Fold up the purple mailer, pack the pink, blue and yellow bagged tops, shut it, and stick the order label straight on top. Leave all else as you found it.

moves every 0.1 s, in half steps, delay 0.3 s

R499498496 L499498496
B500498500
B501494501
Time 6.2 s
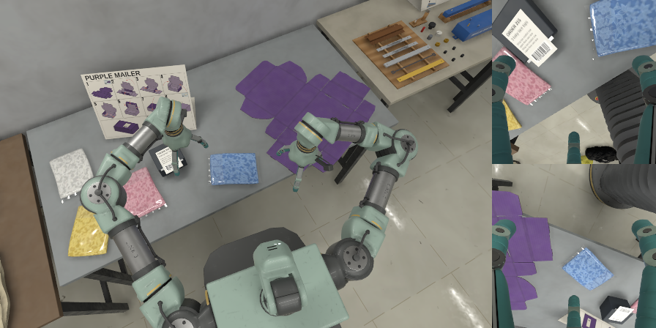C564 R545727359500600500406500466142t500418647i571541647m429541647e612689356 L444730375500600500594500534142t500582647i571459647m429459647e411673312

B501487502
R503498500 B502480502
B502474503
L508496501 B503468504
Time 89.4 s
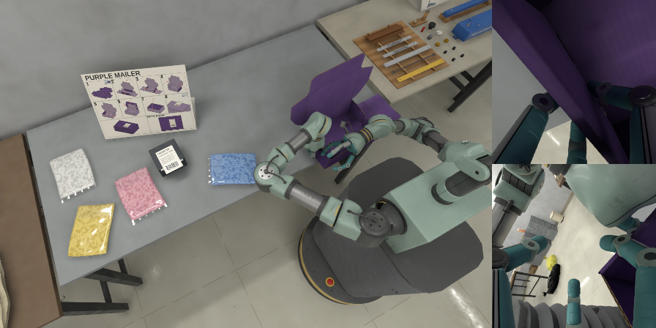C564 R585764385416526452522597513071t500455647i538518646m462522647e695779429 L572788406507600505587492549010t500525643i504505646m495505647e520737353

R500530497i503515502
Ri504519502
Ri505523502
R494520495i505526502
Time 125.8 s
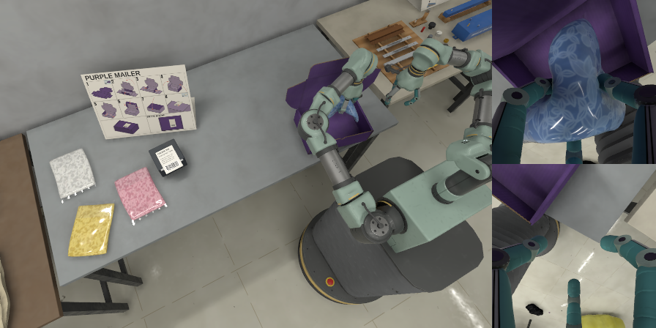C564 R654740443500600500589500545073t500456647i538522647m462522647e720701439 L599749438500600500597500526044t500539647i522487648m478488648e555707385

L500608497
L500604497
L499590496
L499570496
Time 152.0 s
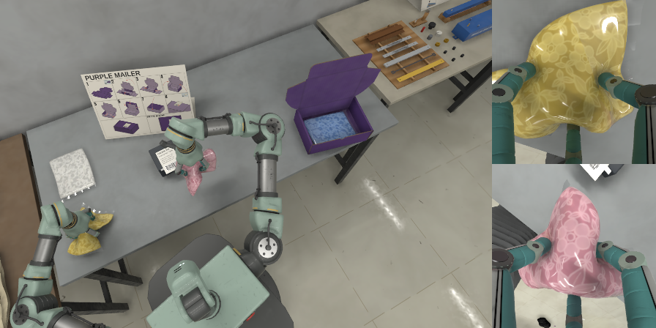C564 R453739365500600500574500567045t500460647i522513648m477513648e518702380 L346787320498600506500494600070t500542648i553471651m477486648e346738247

L502404499i485508499
L500386497i485508499
L505376494500502500500i486508498
L509372486500508500500i486508498
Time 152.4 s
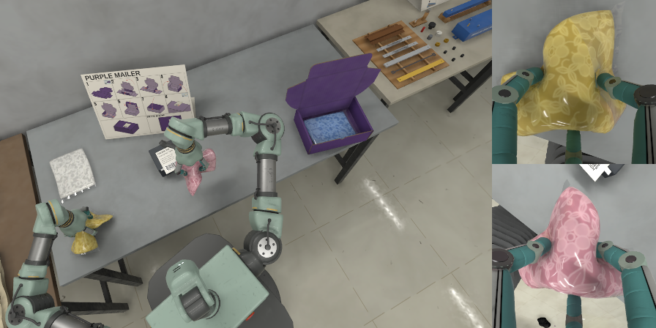C564 R453739365500600500574500567045t500460647i522513648m477513648e518701380 L347777320500600506500494600060t500540647i542476652m478487648e346732247

R500498497 L522382466498524501500i486508497e501424492
L538404434497548502500i487508497
L554428406497568502500i489506497
L564444389494580502500i491505497
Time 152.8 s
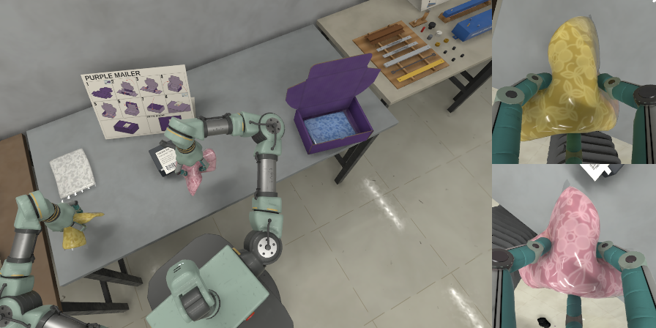C564 R453739365500600500574500567045t500460647i522513648m477513648e518701380 L348755317500600506505494600050t500539647i530483651m479487648e346716246

L570450384494584502500
L572454383493586500500
L561462401493572500500
L537478439496544501500
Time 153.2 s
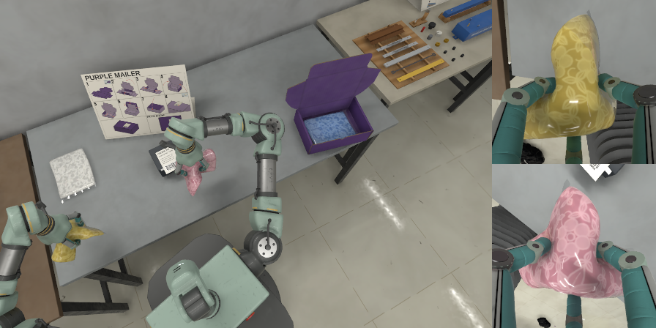C564 R453739365500600500574500567045t500460647i522513648m477513648e518702380 L358744300500600503549498587044t500539647i522487649m479487648e344708233

L515490476497518500500
hold
hold
hold
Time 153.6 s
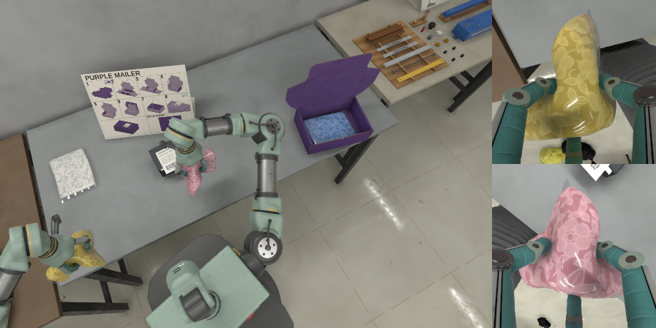C564 R453739365500600500574500567045t500460647i522513648m477513648e518702380 L366739287499600500574500567044t500539647i522487648m479487648e344703224

hold
hold
hold
hold
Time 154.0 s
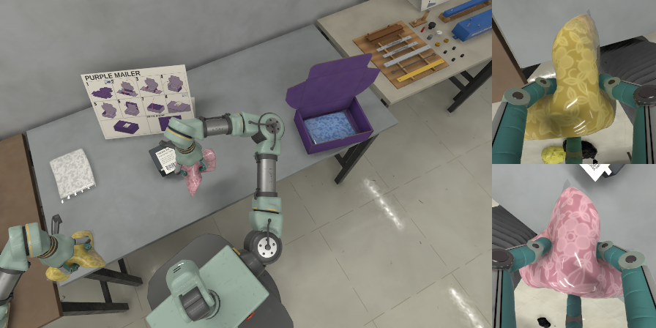C564 R453739365500600500574500567045t500460647i522513648m477513648e518702380 L366739287500600500574500567044t500539647i522487648m479487648e344703224

hold
hold
hold
hold
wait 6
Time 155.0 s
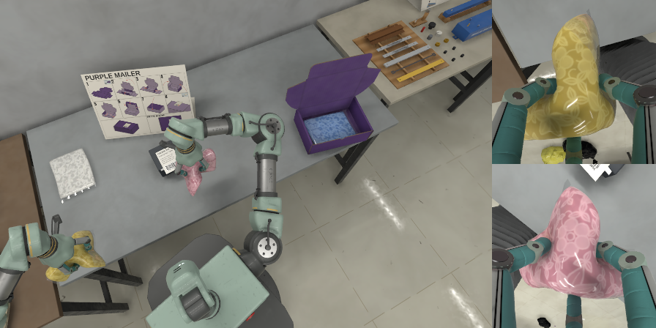C564 R453739365500600500574500567045t500460647i522513648m477513648e518702380 L366739287500600500574500567044t500539647i522487648m479487648e344703224

hold
hold
hold
hold
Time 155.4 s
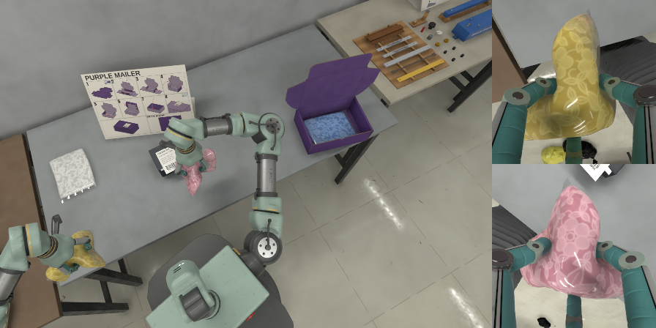C564 R453739365500600500574500567045t500460647i522513648m477513648e518702380 L366739287500600500574500567044t500539647i522487648m479487648e344703224

hold
hold
hold
hold
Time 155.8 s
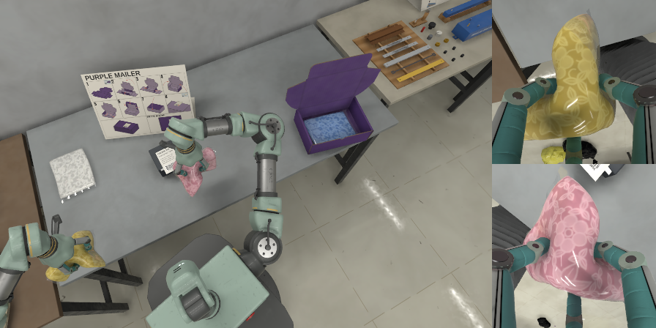C564 R453739365500600500574500567045t500460647i522513648m478514648e518702380 L366739287500600500574500567044t500539647i522487648m479487648e344703224

hold
hold
hold
hold
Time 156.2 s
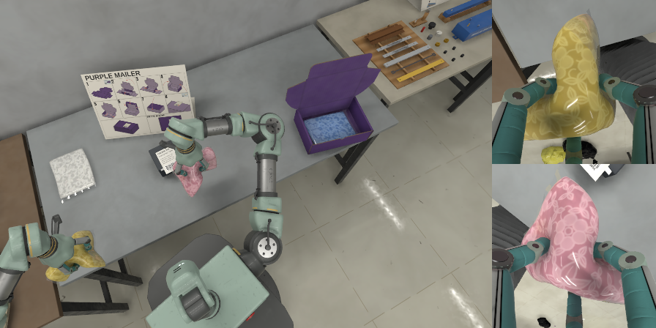C564 R453739365500600500574500567045t500460647i522513648m478514648e518702380 L366739287500600500574500567044t500539647i522487648m479487648e344703224

B500499500
B500498499
B499497499
B499496498
B499495498
